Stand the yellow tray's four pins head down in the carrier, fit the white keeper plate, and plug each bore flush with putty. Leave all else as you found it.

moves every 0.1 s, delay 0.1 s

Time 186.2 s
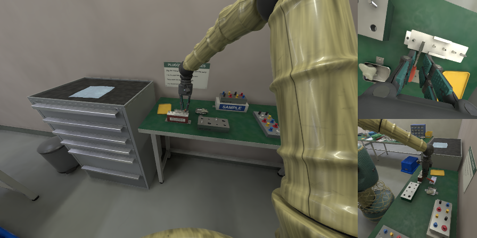C534 R510593424497599483401500517020e555486337

R501504501481500504500
R501503501486500503500
R500502500490501502500
R499500500
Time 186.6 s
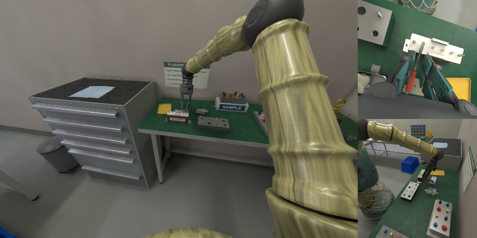C534 R511595425492591459402500518020e556496346

hold
hold
hold
hold
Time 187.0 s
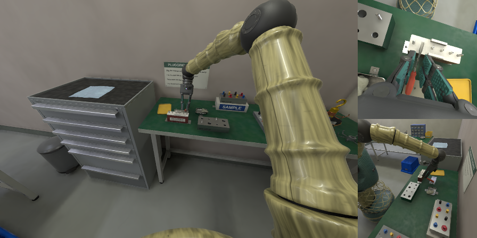C534 R511595425492590457402500518020e556497347

hold
R500501499500499500493
R499503497
R499504497e503502501
R499504497e503501501
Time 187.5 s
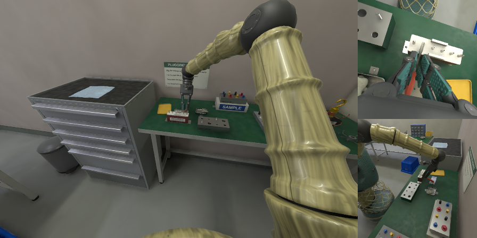C534 R511596424492590457402500517013e557497347

R500505497e502501501
R500505497
R499505497
R499504497
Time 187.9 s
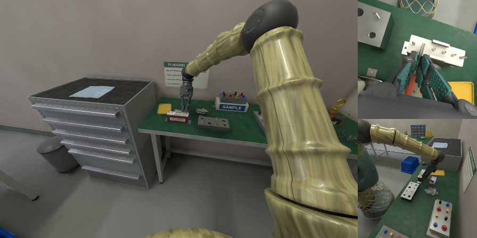C534 R511598423492590457402500517013e557497347

R500500500
hold
hold
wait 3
R499500499500500500487
